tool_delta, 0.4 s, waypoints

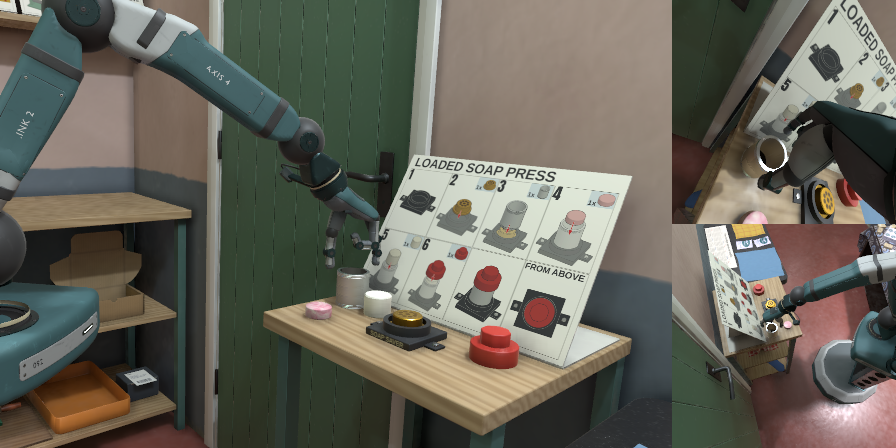R 43 241 1012, 0 100 0, 91 0 41, 50, tips 15 2 125, 15 92 125, 6 44 74. Camera 324, 1 17 98, 100 -5 0

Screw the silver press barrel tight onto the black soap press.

R500500508500500500493t500504500i500494500m500500500
